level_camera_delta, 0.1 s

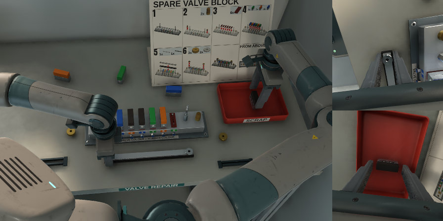R 362 1001 744, 0 100 0, -10 0 99, 70. L -121 1040 514, 0 100 0, -11 0 99, 26. Base. Camera 1854, 4 83 56, 100 -5 0

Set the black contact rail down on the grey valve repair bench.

R481466504500502500500 L500500500500500500490 B500500500
